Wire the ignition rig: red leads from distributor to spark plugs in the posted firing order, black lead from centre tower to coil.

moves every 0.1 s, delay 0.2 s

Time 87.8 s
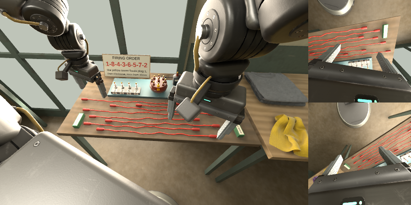C549 R525565292500600500411500545110e583483271 L437590348500600500410500545110e391491317 E526548

hold
E489505
E464516
E433530
E412539
E411539
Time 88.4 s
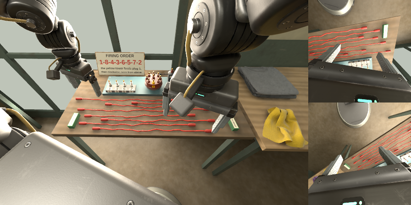C551 R520565294500600500407500538110e580483278 L428589343500600500407500537110e384490309 E522550

E432530
hold
hold
hold
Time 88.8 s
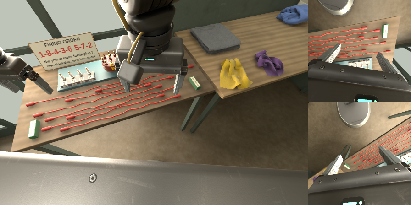C559 R499562300500600500400500506110e561480303 L396587318500600500400500506110e365488272 E503558

hold
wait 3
R500498500 L500498500
R500494500e500494500 L500494500e500494500
R500489500e500488500 L500488500e500488500
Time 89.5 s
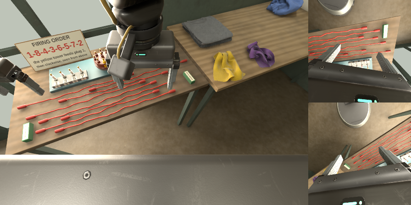C561 R495562300500600500400500500110e557480307 L391586312500600500400500500110e363487264 E500560

R501483500e500482501 L500483500e500482501
R501478499e500479500 L501478499e500478500
R500472499e501475498 L501473500e501475498
R500473500e501475498 L500472500e501475498
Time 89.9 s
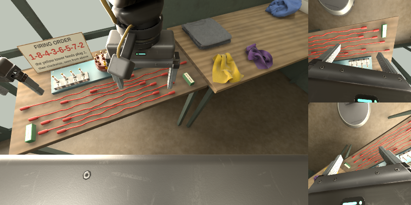C561 R495562300500600500400500500110e557480307 L391586312500600500400500500110e363488264 E500560

R500475500e501476499 L500474500e500476499
R501476500e500477500 L500476499e500477500
R500477500e500477500 L500478500e500477500
R500477500e500477500 L500478500e500477500
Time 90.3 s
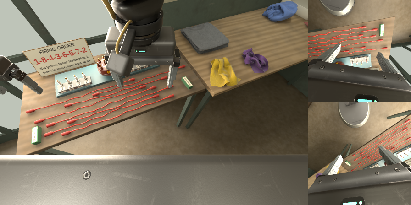C561 R495560300500600500400500500110e557480307 L391584312500600500400500500110e364488263 E500560

R500477500e500477500 L500476500e500477500
R500478500e500477500 L501477500e500477500
R501478499e500478500 L501478500e500478500
R501479500e500478501 L500479500e500478501
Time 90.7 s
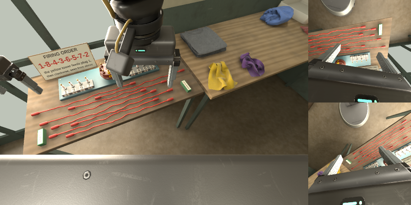C561 R495560300500600500400500500110e557480306 L391584312500600500400500500110e364487263 E500560

R500477500e500477500 L500477500e500477500
R500477500e500477500 L500477500e500477500
R500477499e500477500 L500477500e500478500
R500478500e500478501 L500478499e500478500
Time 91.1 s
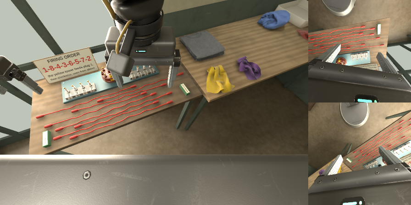C561 R495560300500600500400500500110e557480307 L391584312500600500400500500110e364487263 E500560

R500478500e500478500 L500478499e500478500
R500478500e500478500 L500478500e500478500
R501479500e500478500 L501478500e500478501
R501481500e499479502 L501481500e499479502
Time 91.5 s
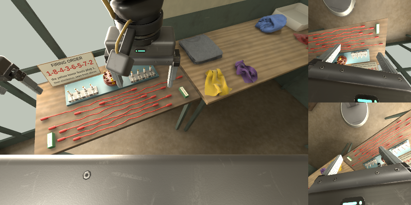C561 R495560300500600500400500500110e557480307 L391585312500600500400500500110e364487263 E500560

R500486500e499483503 L500486500e498483503
R500492500e499490503 L500492500e499490502
L500497500
R500499500
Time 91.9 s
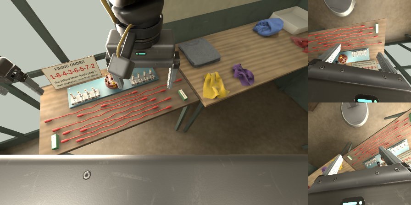C561 R495562300500600500400500500110e557480307 L391586312500600500400500500110e363488264 E500560

hold
hold
hold
B505500501
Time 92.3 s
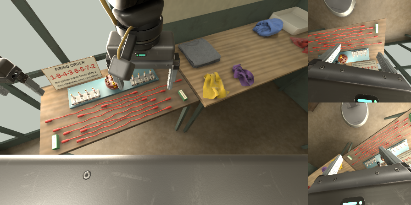C561 R495562300500600500400500500110e557480307 L391586312500600500400500500110e363487264 E500560

B513500504
B523500507
B533500510
B542500513
